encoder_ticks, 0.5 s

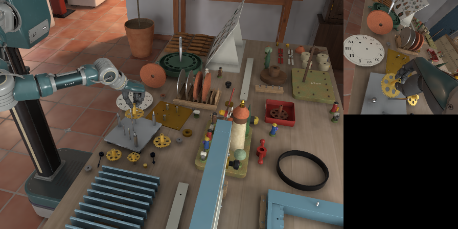R joints 68 52 -80 99 82 -49 -11, 554 -111 924, 0 0 -100, 57 82 0, 4, tips 15 35 124, 24 55 125, 6 54 124, -10 42 56, -22 41 51. Torso joints 731. Base. Camera 952 -994 1622, -21 76 -62, 97 25 -2
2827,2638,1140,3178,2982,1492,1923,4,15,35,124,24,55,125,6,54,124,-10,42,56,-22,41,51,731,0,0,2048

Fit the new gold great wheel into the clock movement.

2789,2622,1110,3141,2963,1550,1902,0,17,43,122,23,50,124,6,50,123,-10,43,56,-22,41,51,731,0,0,2048
